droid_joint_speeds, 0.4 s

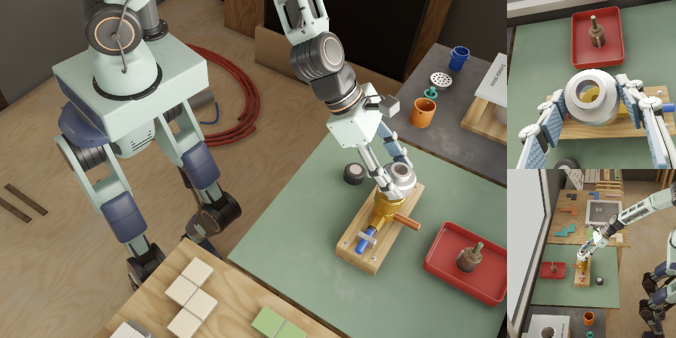R joints -64 36 -51 119 109 24 86, 585 223 163, 60 25 -76, 37 -93 -1, 63. Torso joints 357. Base. Camera 800 -339 851, -46 43 -78, 68 73 0

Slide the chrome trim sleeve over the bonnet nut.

[0.01, 0.06, 0.01, 0.00, 0.10, 0.03, -0.07, 0.61, 0.000, 0.000, 0.000, 0.000]
